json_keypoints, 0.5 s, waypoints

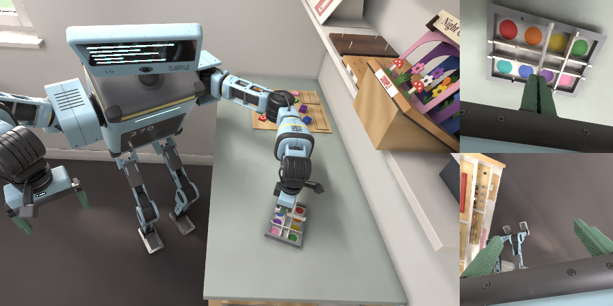R 466 -373 270, 0 0 -100, 0 -100 0, 110. L 645 219 57, 0 0 -100, 58 -81 -1, 2. Base. Camera 982 -276 856, -57 43 -70, 56 83 5
{"right": {"points": [466.4, -372.7, 390.2, 466.4, -307.8, 270.1, 466.4, -437.8, 270.2]}, "left": {"points": [645.3, 218.1, 177.4, 651.2, 209.6, 57.3, 638.4, 227.5, 57.5]}, "base": [0.0, 0.0, 0.000]}

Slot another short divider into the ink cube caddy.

{"right": {"points": [465.2, -371.5, 389.7, 465.3, -306.5, 269.7, 465.3, -436.5, 269.7]}, "left": {"points": [645.6, 217.6, 175.0, 651.3, 209.8, 55.0, 639.6, 226.0, 55.0]}, "base": [0.0, 0.1, -0.001]}
